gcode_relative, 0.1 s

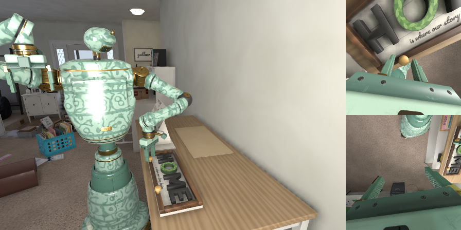R 331 -245 459, 0 -1 -100, 0 100 -1, 110. L 332 199 57, 0 1 -100, 61 -79 -1, 44. Base. Camera 1157 -35 548, -87 39 -29, 41 91 -1

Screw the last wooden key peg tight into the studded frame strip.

T2 G91 G1 X-0.2 Y0.1 Z12.0
